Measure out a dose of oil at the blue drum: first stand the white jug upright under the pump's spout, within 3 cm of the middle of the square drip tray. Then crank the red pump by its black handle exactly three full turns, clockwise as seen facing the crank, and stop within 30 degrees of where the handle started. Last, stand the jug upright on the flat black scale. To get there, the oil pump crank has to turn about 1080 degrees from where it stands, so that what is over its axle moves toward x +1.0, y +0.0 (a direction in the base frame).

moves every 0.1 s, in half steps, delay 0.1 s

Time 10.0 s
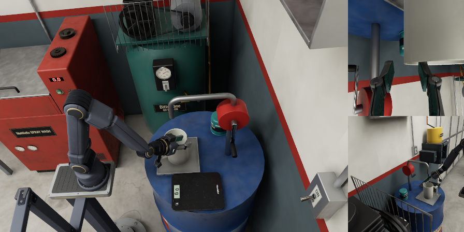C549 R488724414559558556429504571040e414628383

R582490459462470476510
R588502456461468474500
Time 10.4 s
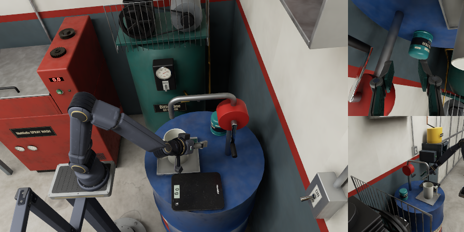C549 R505720406558562553419534548041e420631381

R583502460461470474500
R572502466467474478500
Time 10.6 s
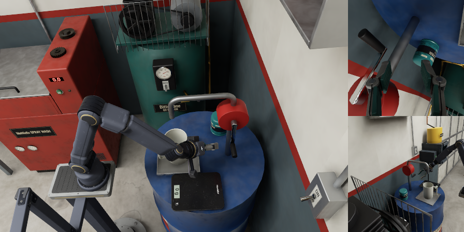C549 R514720401558564551418549531050e426633379

R561502471473478480500
R550502479480482485500
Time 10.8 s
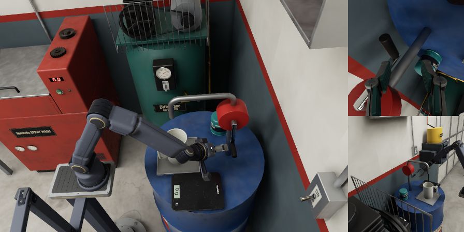C549 R523720397558566548420559515050e431637378

R539502484484488490500
R522502490
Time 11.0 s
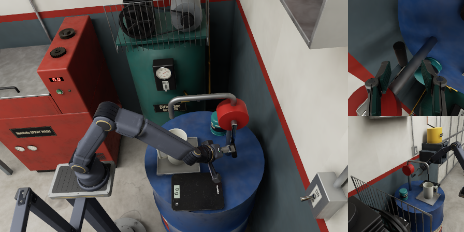C549 R527720395558566547423563506050e435639378

R507500497498498496500
hold
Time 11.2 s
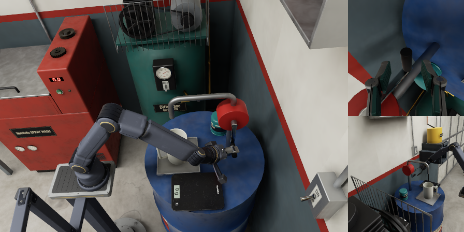C549 R531721393558567546425566500050e437640378

R498500501500500500500
hold
